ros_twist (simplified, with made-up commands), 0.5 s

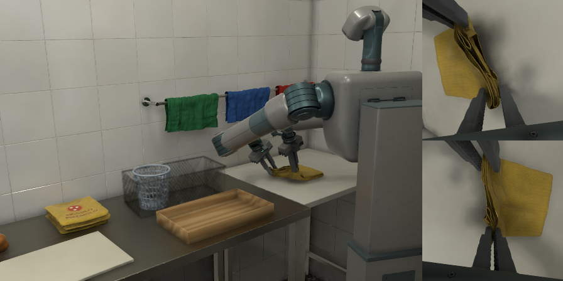R 613 31 75, 21 -28 -94, 39 -85 34, 6. L 731 107 39, 19 -54 -82, -34 75 -57, 28. Base. Camera -1235 810 710, 95 -18 -24, -20 -98 -2

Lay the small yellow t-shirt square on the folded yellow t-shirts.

right_twist: {linear: {x: 0.000, y: 0.000, z: 0.000}, angular: {x: 0.00, y: 0.00, z: 0.00}}
right_gripper: {position: 0.006}
left_twist: {linear: {x: -0.012, y: 0.027, z: 0.006}, angular: {x: -0.08, y: -0.03, z: 0.00}}
left_gripper: {position: 0.042}
cmd_vel: {linear: {x: 0.000, y: 0.000}, angular: {z: 0.000}}
